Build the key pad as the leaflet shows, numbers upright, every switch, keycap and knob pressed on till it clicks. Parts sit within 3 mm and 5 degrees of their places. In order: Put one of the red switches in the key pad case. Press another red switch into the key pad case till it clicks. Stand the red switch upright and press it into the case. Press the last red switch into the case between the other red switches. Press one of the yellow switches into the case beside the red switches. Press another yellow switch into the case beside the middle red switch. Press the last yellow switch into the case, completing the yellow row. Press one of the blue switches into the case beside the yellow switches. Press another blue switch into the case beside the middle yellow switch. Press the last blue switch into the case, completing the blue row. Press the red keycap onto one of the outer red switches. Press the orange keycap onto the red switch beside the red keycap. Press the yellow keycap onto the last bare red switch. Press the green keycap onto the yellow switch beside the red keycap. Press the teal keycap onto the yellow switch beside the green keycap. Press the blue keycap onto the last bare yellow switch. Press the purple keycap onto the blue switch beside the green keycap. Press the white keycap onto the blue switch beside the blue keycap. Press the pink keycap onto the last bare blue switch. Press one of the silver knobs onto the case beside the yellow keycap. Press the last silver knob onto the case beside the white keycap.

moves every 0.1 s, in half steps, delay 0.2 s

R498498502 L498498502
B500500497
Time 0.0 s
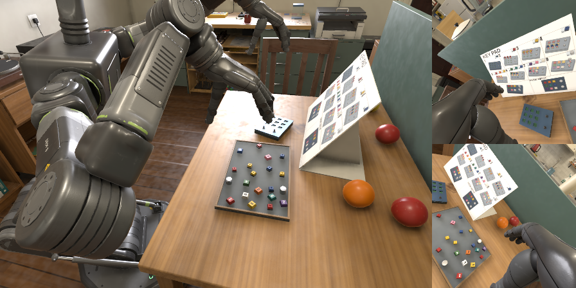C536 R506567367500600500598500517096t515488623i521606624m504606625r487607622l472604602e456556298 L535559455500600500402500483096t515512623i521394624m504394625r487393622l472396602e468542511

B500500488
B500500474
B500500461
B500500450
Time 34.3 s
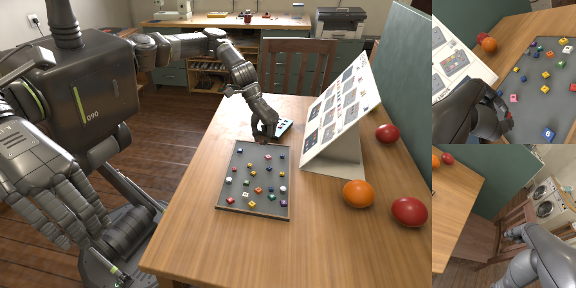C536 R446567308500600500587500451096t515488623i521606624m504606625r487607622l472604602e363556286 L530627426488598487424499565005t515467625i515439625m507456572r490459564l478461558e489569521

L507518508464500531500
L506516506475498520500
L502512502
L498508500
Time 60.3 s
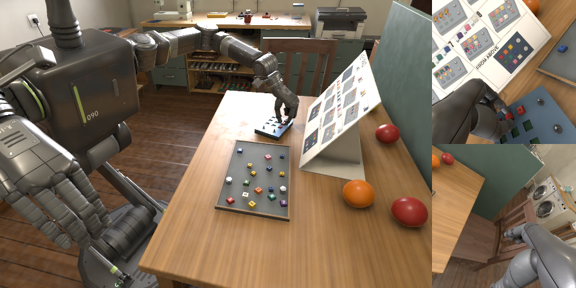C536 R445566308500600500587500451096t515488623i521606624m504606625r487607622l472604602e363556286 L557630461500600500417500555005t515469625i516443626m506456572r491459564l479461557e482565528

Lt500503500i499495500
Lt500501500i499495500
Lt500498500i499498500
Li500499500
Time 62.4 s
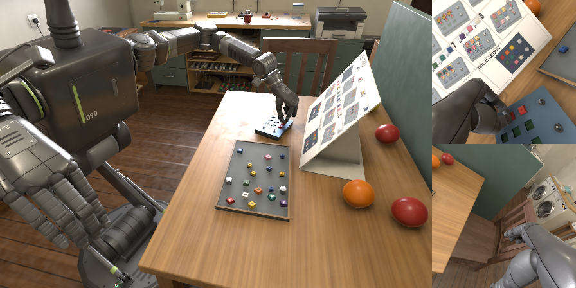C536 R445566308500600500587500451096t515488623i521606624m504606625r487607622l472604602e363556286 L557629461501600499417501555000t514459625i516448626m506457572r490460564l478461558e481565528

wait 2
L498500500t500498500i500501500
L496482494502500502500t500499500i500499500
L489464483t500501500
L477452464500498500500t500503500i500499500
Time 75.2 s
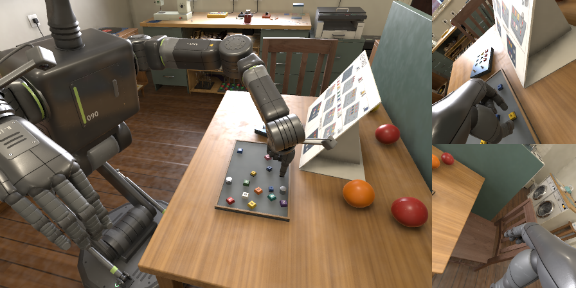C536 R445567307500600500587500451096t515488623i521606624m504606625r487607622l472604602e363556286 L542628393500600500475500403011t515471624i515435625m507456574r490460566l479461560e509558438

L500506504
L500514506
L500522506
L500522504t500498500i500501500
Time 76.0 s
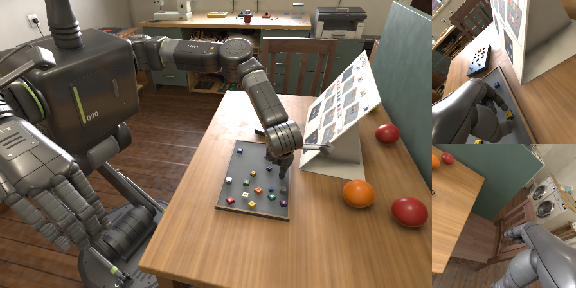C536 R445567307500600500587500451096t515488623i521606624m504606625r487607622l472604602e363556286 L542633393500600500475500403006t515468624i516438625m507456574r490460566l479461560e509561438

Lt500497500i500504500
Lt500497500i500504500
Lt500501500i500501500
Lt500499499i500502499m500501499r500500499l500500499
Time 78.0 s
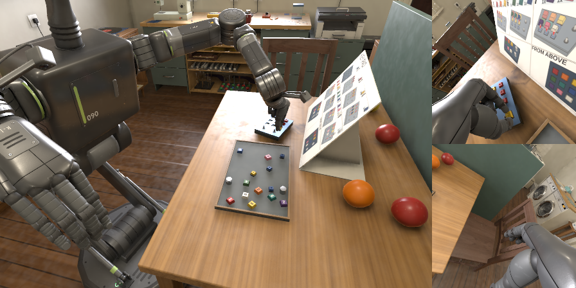C536 R445566308500600500587500451096t515488623i521606624m504606625r487607622l472604602e363556286 L549623450500600500448500415002t515465625i516442625m507456572r490460564l479461558e505550497

L507514568500510500500
L505520536
L501518512e496502506
Le500496500
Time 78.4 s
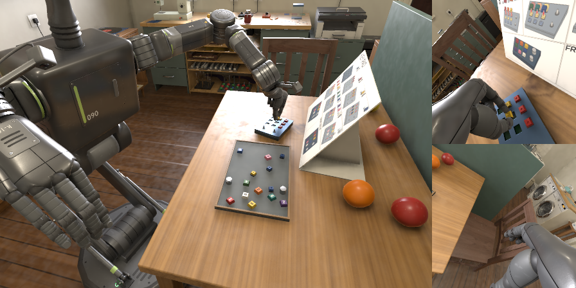C536 R445566308500600500587500451096t515488623i521606624m504606625r487607622l472604602e363556286 L551626465499600500441499419002t515465625i516442625m507456572r490460564l479461558e499553509

hold
hold
hold
L498502500500496500500
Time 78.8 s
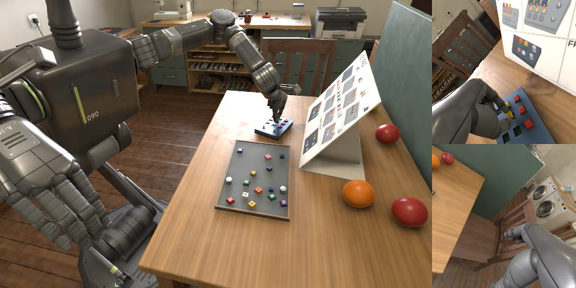C536 R446567308500600500587500451096t515488623i521606624m504606625r487607622l472604602e363556286 L551627465500600500441500419002t515465625i516442625m507456572r490460564l479461558e499553509

L496508500498492500500
L496510500
L498510500
hold
hold
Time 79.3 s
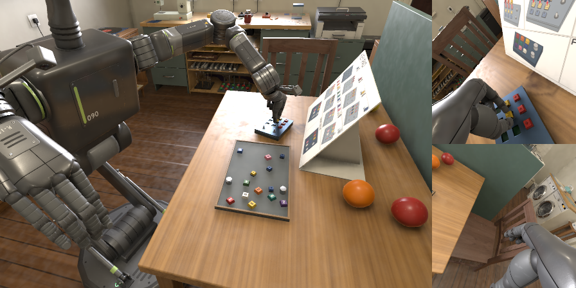C536 R446567308500600500587500451096t515488623i521606624m504606625r487607622l472604602e364556286 L551629465499600499444499417002t515465625i516442625m507456572r490460564l479461558e499553509

hold
Lt500499500i500501500
Lt500501500i500501500
Li500499500
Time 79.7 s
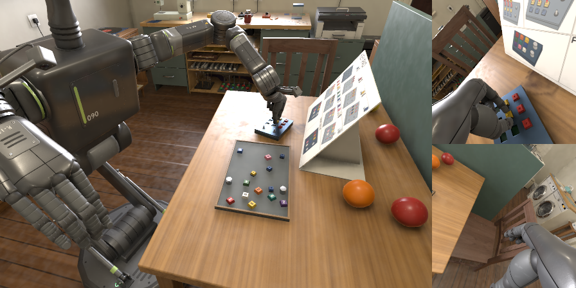C536 R446567308500600500587500451096t515488623i521606624m504606625r487607622l472604602e364556286 L551630465500600499444499417002t515465625i516442625m507456572r490460564l479461558e499554509

Lt500502500i500498500
Lt500503500i500497500
Lt500503500i499496500
Li499496500
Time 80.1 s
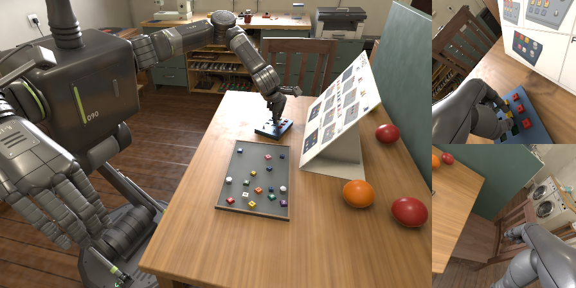C536 R446567308500600500587500451096t515488623i521606624m504606625r487607622l472604602e363556286 L551630465500600499444499417004t515467625i516441625m507456572r490460564l479461558e499554509

hold
Li499497500
hold
L498492502
L498482502i499497501
L500476502t500494500i500502501m500500502r500500502l500500502
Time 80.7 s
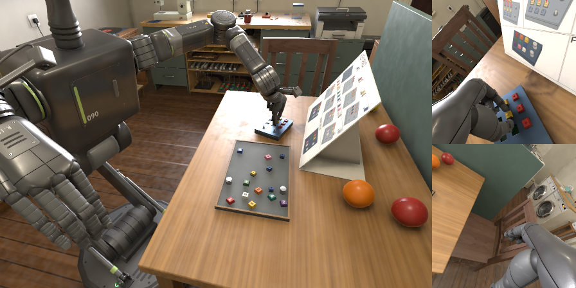C536 R446567308500600500587500451096t515488623i521606624m504606625r487607622l472604602e363556286 L551629465499600499444499417007t515469625i515438625m507456572r490460564l479461558e499554509

L500482502502500500500
Lt501494500i501506500
L500498500502500498500t501494500i501506500
L500502500t500495500i501506500
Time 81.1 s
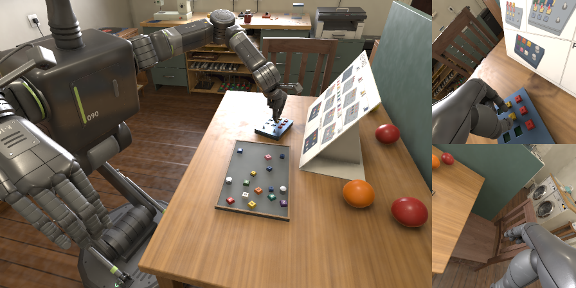C536 R446567308500600500587500451096t515488623i521606624m504606625r487607622l472604602e363556286 L551627466499600500444500417001t515464625i516440626m507456574r490460566l478461559e499553509

L498506500t500495500i501506500
L498510500t500498499i501505499
L498514502t500497499i500503499m500500499r500500499l501500499
L500516504t500497499
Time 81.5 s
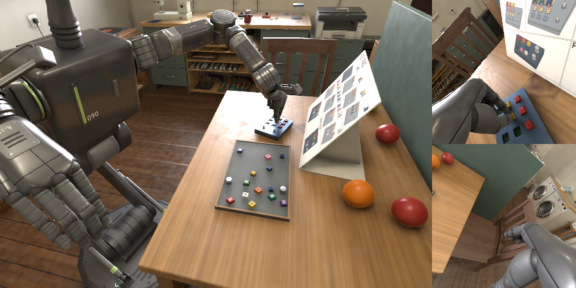C536 R446567308500600500587500451096t515488623i521606624m504606625r487607622l472604602e363556286 L551628465500600500444500417000t515459625i517446626m507456574r490460566l478461559e499553509

L500520506m500500498r500500498
L500522506l500499499
Lt502497499
hold
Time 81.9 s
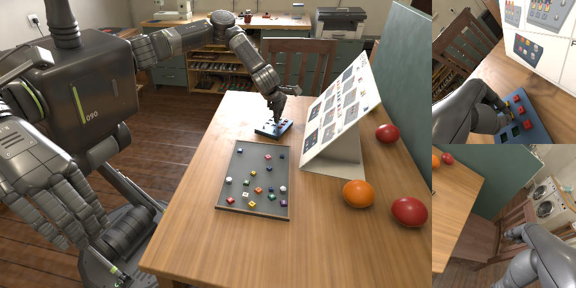C536 R445567307500600500587500451096t515488623i521606624m504606625r487607622l472604602e363556286 L551629465501600500444501417000t514459624i516447625m507456572r490460564l479461558e499554509

hold
L498500504t501499500i500501500
L498482500t500499500i500499500
L493464486t500501500e502482494
L484454467500502500500t500502500i500498500
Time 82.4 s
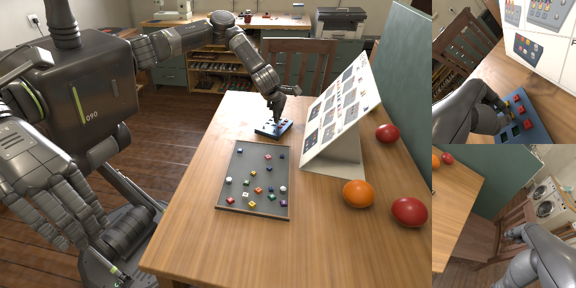C536 R445567308500600500587500451096t515488623i521606624m504606625r487607622l472604602e364556285 L551628465500600500444500417000t514459624i516447626m507456572r490460564l479460558e499554509

L467460434500504500500t500508500i499493500m500500501r500500501l500500501
L455474405500506500500t501512500i499489500m500500502r500500502
L450488385500506500500i499491500e540484417
L447492379500506500500e540482407
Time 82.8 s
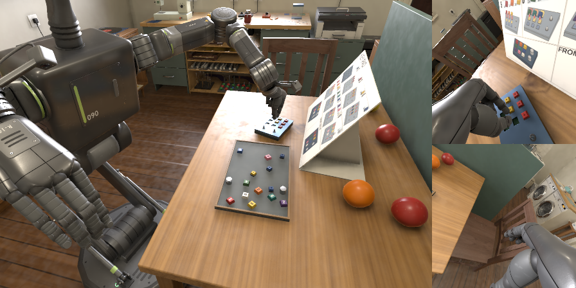C536 R445566308500600500587500451096t515488623i521606624m504606625r487607622l472604602e363556286 L546621454500600500442500418002t514465624i516440625m507456573r490460565l478460558e502550503

L445496376500506500500l501501501e537482397
L443496376500506502500
L443500378500506502500
L443502376500506500500
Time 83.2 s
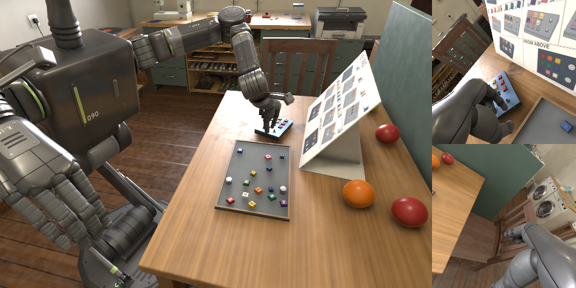C536 R446566307500600500587500451096t515488623i521606624m504606625r487607622l472604602e363556286 L536620431501600500439501421011t515471624i515435626m507456574r490460566l479461560e509547484

L445504380498506500500e512506381
L448508381498506500500e504506383
L452514395498506500500e496510392
L460522413500506500500e494520410
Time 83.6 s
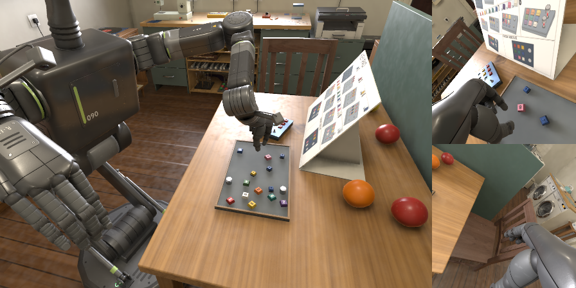C536 R445567307500600500587500451096t515488623i521606624m504606625r487607622l472604602e364556286 L526621407500600500436500423011t515471624i515435626m507456574r490460566l479461560e512548461

L474530446e494522440
L488532475e498524470
L498522496e499512490
hold
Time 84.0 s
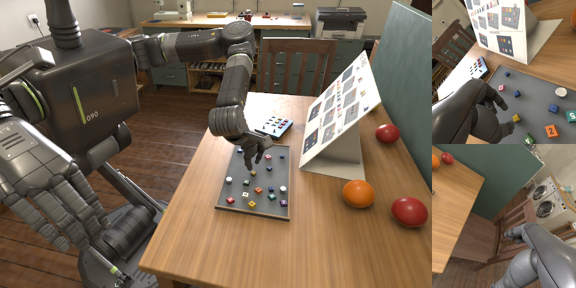C536 R445567307500600500587500451096t515488623i521606624m504606625r487607622l472604602e363556286 L520627395500600501434501425011t515471624i515435626m507456574r490460566l479461560e511552448

hold
hold
hold
hold
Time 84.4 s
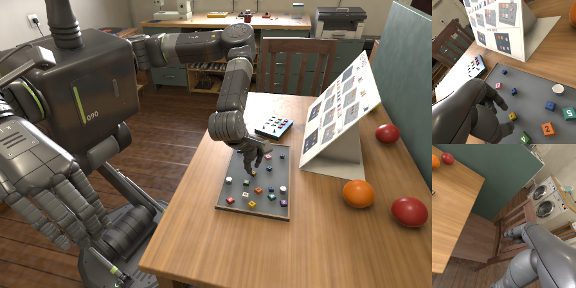C536 R445567307500600500587500451096t515488623i521606624m504606625r487607622l472604602e363556286 L520628394500600500434501425011t515471624i515435626m507456574r490460566l479461560e511553448

hold
L500500504
L500500506
hold
L500498504
hold
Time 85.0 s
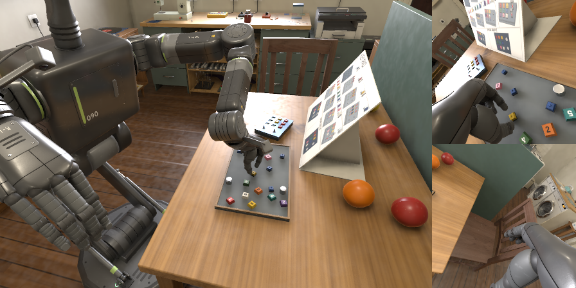C536 R445567307500600500587500451096t515488623i521606624m504606625r487607622l472604602e363556286 L520628395500600500434500425011t515471624i515435626m507456574r490460566l479461560e511553448

hold
L500506502
L498514502
L498520502
L500520502t500497500i500503500
Lt500495500i500505500
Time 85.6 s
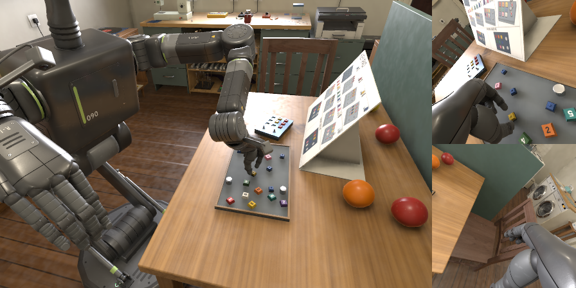C536 R445567307500600500587500451096t515488623i521606624m504606625r487607622l472604602e363556286 L520630395500600500434500425011t515471624i515435626m507456574r490460566l479461560e511554448

Li500506500
L498498502t500496500i501506500
Lt500496500i501506500
hold
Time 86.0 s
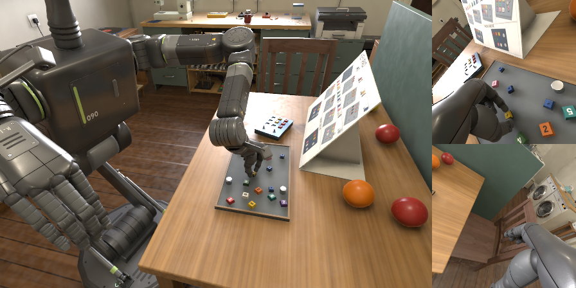C536 R445567307500600500587500451096t515488623i521606624m504606625r487607622l472604602e363556286 L520633395500600500434501425004t515467624i516440626m507456574r490460566l479461560e511555447

Lt500499500i500503499
Lt500499499m500501499r500500499l500500499
hold
L500496502m500500498r500499498l500499498
L500492504
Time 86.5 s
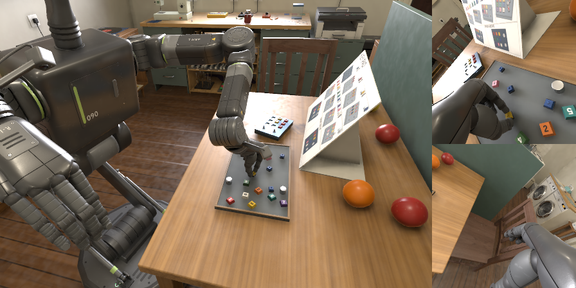C536 R445567307500600500587500451096t515488623i521606624m504606625r487607622l472604602e363556286 L520632395500600500434501425002t515467624i516443626m507456573r490460565l479461559e511555448

L500478504
L503466510
L512460533
L525464564500498500500e507474568
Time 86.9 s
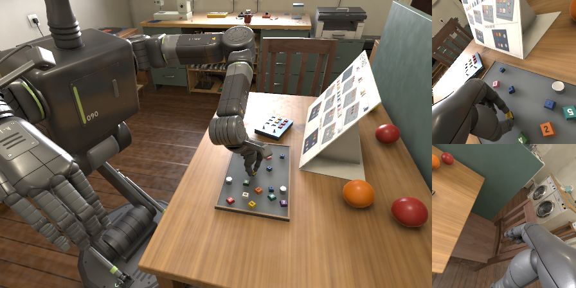C536 R445567307500600500587500451096t515488623i521606624m504606625r487607622l472604602e363556286 L520630395500600500434500425003t515467624i516443626m507456572r490459564l479460558e511554449

L539474596498496500500e505472596
L546482615498496502500
L549490625500494502500
L549494627
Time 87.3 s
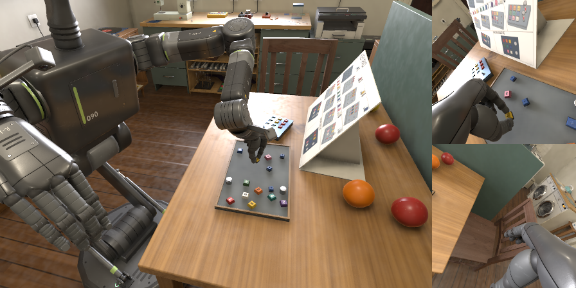C536 R445567307500600500587500451096t515488623i521606624m504606625r487607622l472604602e363555286 L526624408500600500435500424003t515467624i516443626m507456572r490459564l479460558e512549465

L551496627502494500500e480498616
L551496625e472500614
L551498627500494498500e466504609
L549500625500494498500e461508601
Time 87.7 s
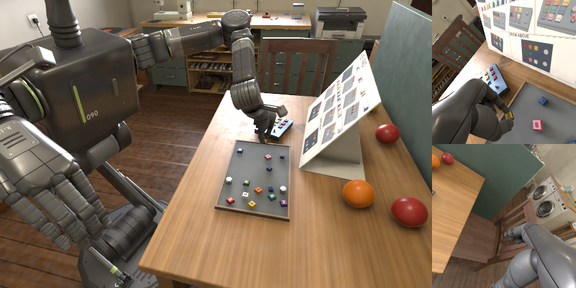C536 R445567307500600500587500451096t515488623i521606624m504606625r487607622l472604602e363556286 L535623432499600500438500421003t515467624i516443626m507456572r490459564l479460558e508549487

L544502613e462512585
L537506594502496500500e467508567
L524514560
L512522531
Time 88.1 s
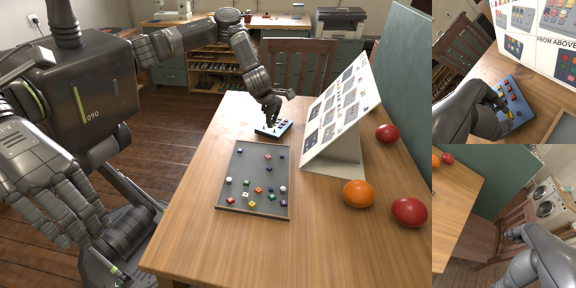C536 R445566308500600500587500451096t515488623i521606624m504606625r487607622l472604602e363556286 L545624454500600500440500420003t515467624i516443626m507456572r490459564l479460558e501551505

L503518512
hold
hold
hold
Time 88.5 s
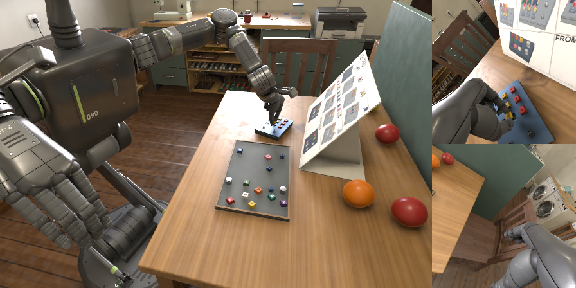C536 R446567308500600500587500451096t515488623i521606624m504606625r487607622l472604602e363556286 L547628460500600500441500419003t515467624i516443626m507456572r490459564l479460558e500552507

hold
L498498498
L498498496
hold
hold
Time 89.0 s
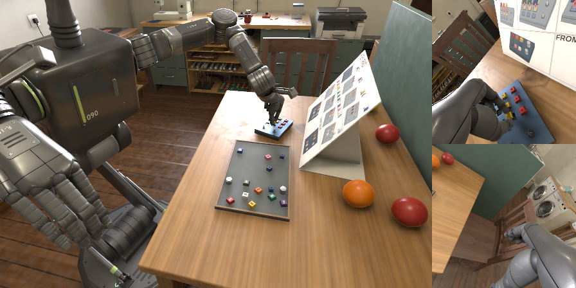C536 R446567308500600500587500451096t515488623i521606624m504606625r487607622l472604602e363556286 L547627460500600500441500419003t515467624i516443626m507456572r490459564l479460558e500552506

hold
L498496502500494500500
L500498502500490500500
L500502502
L500508500
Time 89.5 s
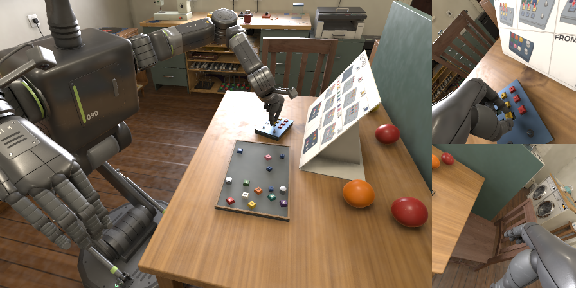C536 R446567308500600500587500451096t515488623i521606624m504606625r487607622l472604602e363556286 L547627460500600500443500418003t515467624i516443626m507456572r490459564l479460558e501552506

L498510500
L498508502
L498504502
hold
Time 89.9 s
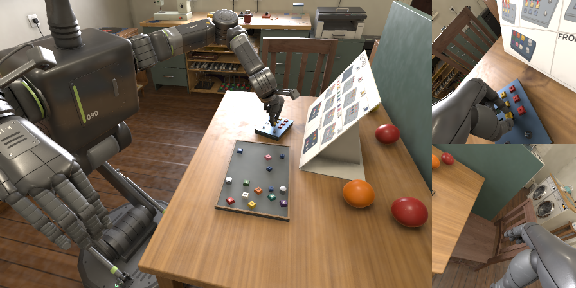C536 R446567308500600500587500451096t515488623i521606624m504606625r487607622l472604602e363556286 L547629460500600500445500417003t515467624i516443626m507456572r490459564l479460558e501553505

hold
Lt501499500i500501500
hold
Lt500501500i500499500
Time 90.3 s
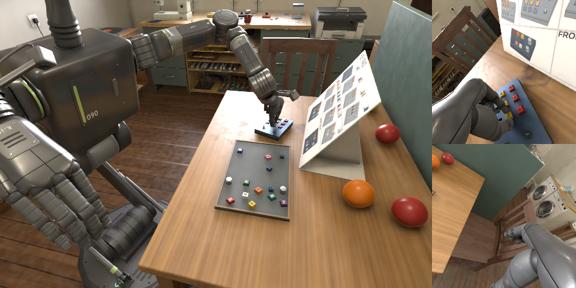C536 R446567308500600500587500451096t515488623i521606624m504606625r487607622l472604602e363556286 L547630460500600501445500417003t515467624i516443626m507456572r490459564l479460558e501553505

Lt500501500i500498500
Lt500502500i500497500
Lt500503500i500497500
Lt500502500i500496500
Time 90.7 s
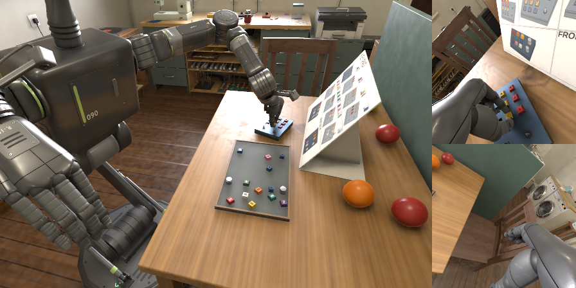C536 R446567308500600500587500451096t515488623i521606624m504606625r487607622l472604602e363556286 L547630460500600501445500417004t515468624i516442626m507456572r490459564l479460558e501553505

Lt499500500i499497500
Lt500499500i499497500
hold
Li499497501
L498488502i499496501
L498478502t500497500i500500501m499500503r500501502l500501502
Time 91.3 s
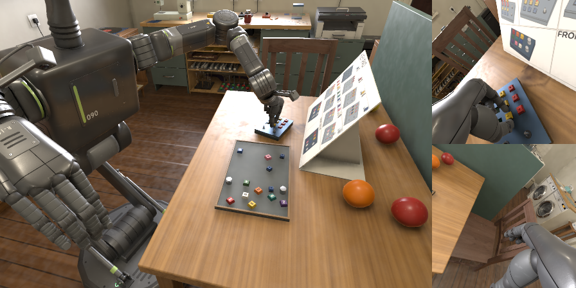C536 R446567308500600500587500451096t515488623i521606624m504606625r487607622l472604602e363556286 L547630460500600500445500417006t515469624i516440625m507456572r490459564l479460558e501553505

L498478500t500495500i501505500
L498486498498500500500t500495500r500500502
Lt500495500i501507499
L498500500t500496500i500506500
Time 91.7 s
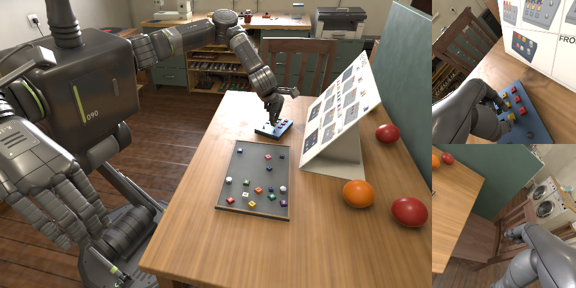C536 R446567308500600500587500451096t515488623i521606624m504606625r487607622l472604602e363556286 L547627460500600500445500417003t515466624i516441626m506456574r490460566l479461559e501552506

L498504502t500496500i500505500
L498508502t500496500
L498512502t500496500
L498516502t500498499i501504499m500500499
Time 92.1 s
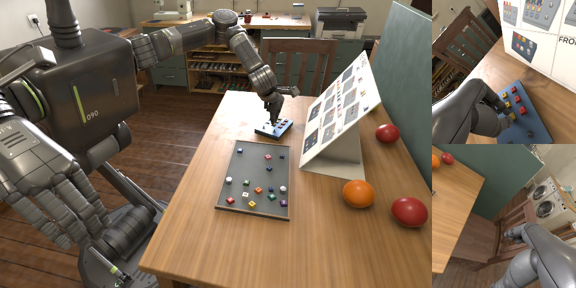C536 R446567308500600500587500451096t515488623i521606624m504606625r487607622l472604602e363556286 L547627460500600500445500417000t515461624i516447626m506456575r490460566l479461560e501552506

L498518504i501504499m500500498r500500499l500500499
L498520504r500500498
L498520504m500500498l500499498
hold
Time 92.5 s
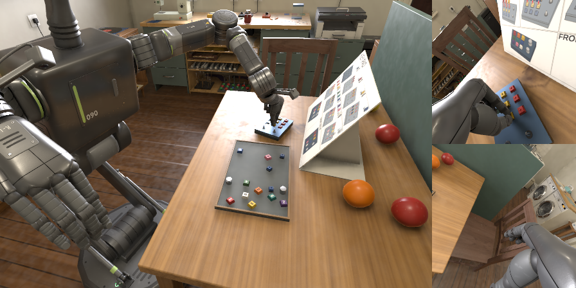C536 R445566308500600500587500451096t515488623i521606624m504606625r487607622l472604602e363555286 L547629460500600500445500417000t514461624i517448626m506456573r490460566l478461559e501553506

hold
L498498500t500498500i500502500
L496480496t500499500i500499500m500500501l500501501
L497462486500498500500t500501500e502480494
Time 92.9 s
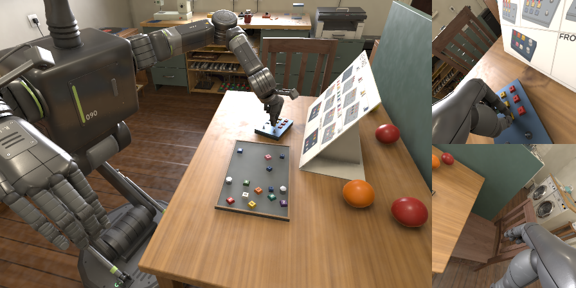C536 R445567308500600500587500451096t515488623i521606624m504606625r487607622l472604602e363556286 L547629460500600500445500417000t514462624i517449626m506456572r490460564l478460558e501553506

L498452470500496500500t500503500i500497501
L498458438500492500500t500507500i498489501r500500501
L496474408500488500500t501511500i498484501m500500501l501500501
L496488386500486500500t501508500
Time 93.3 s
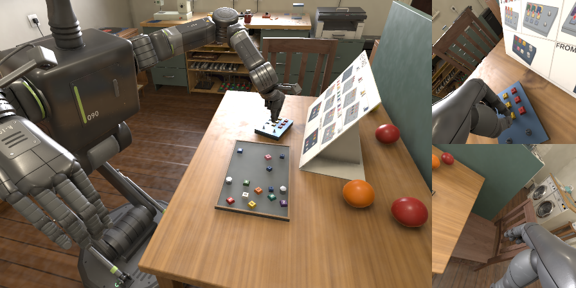C536 R445566308500600500587500451096t515488623i521606624m504606625r487607622l472604602e363556286 L547622455500600499447500415000t514464624i517447626m506456573r490460564l478461559e503550502

L497496378500484500500t500504500i499493499r500500501e539490377
L497500376500484500500
L496506380500484500500
L495516396500486500500
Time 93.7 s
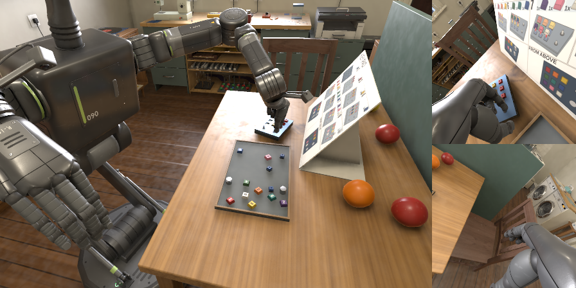C536 R446567307500600500587500451096t515488623i521606624m504606625r487607622l472604602e363556286 L547621432500600500456500410011t515472624i515436625m506456574r490460566l479461559e510548479

L496526418500490500500
L499532452500494500500
L501532480
L500522498498498498500
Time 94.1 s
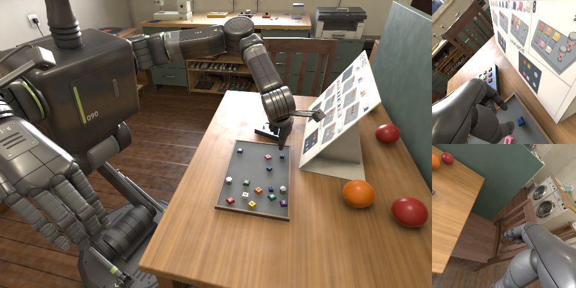C536 R445567307500600500587500451096t515488623i521606624m504606625r487607622l472604602e363556286 L546625415500600501462500407011t514472624i515436625m506456574r490460566l479461559e512553462

hold
hold
hold
hold
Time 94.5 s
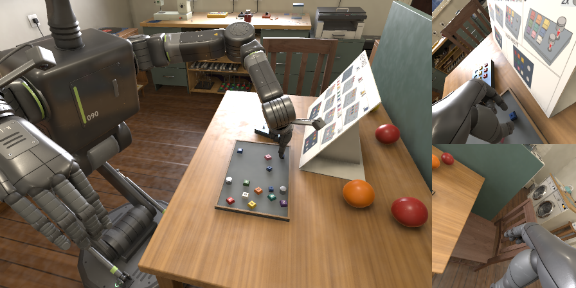C536 R445567307500600500587500451096t515488623i521606624m504606625r487607622l472604602e363556286 L546628415500600500463500407011t514472624i515436625m506456574r490460566l479461559e513554461

L500498502
L500498504
hold
L500498504
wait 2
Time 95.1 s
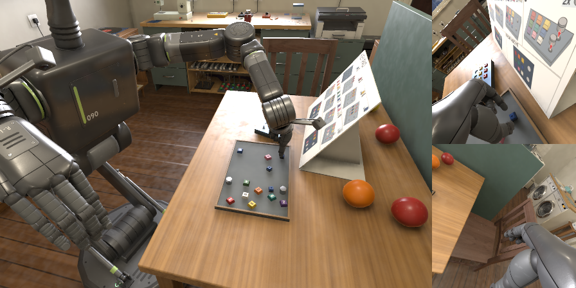C536 R445567307500600500587500451096t515488623i521606624m504606625r487607622l472604602e363556286 L546628415500600500463500407011t514472624i515436625m506456574r490460566l479461559e513554461

L500506502
L500514504
L500522504
L500522502t501497500i500501500
L498514502t500494500i500503500
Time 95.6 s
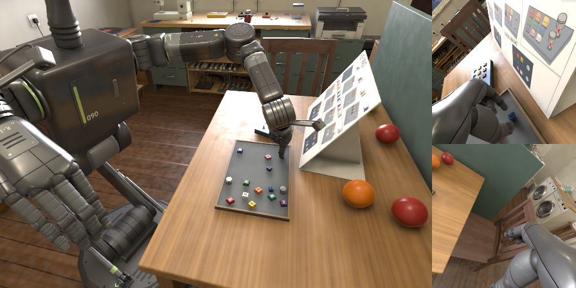C536 R445567307500600500587500451096t515488623i521606624m504606625r487607622l472604602e363556286 L547631415500600500463500407011t514472624i515436625m506456574r490460566l479461559e513556461

Li500503500
Lt500495500i500504500
L500498502t500496500i500504500
Lt500496500i500504500e500494494
